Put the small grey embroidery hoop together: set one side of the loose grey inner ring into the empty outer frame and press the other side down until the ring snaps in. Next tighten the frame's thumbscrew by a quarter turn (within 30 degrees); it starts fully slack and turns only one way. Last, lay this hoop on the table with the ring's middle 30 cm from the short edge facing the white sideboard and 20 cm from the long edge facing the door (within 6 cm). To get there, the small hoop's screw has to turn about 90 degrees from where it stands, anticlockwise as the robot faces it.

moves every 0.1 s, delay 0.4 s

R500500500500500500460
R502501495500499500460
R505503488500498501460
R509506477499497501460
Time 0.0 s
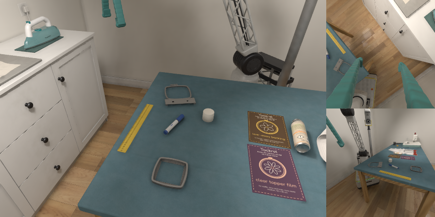C536 R437578550500600500450500587190e562489573

R513509466499496502460
R516513457499495502462
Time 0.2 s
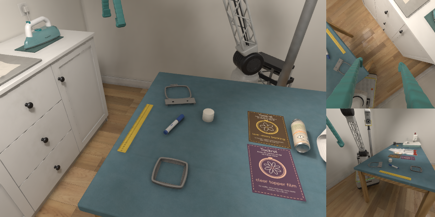C536 R437578550500600500450500587190e562489573

R519514451498494502500
R519515450497494502500
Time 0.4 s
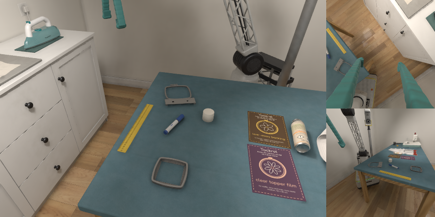C536 R438579547499600500448500586177e563489572

R520514449497494502500
R520515449497494502500
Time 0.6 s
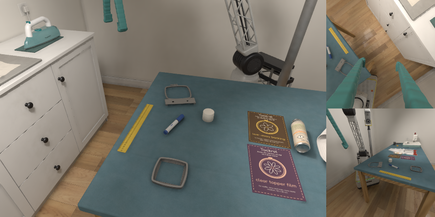C536 R441582539498600500446499584159e566488570

R520514449497494502500
R520514449496493502500
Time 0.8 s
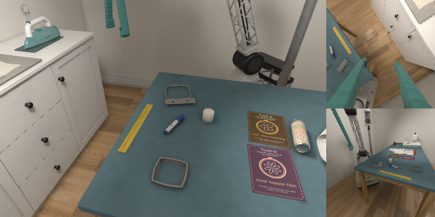C536 R445585528497600499442499581141e570486567

R520515449496493501500
R519515449496494501500
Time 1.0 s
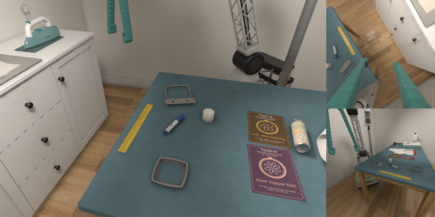C536 R450589515495600498438498578135e576485563

R518515449496494501500
R519514450496494502500
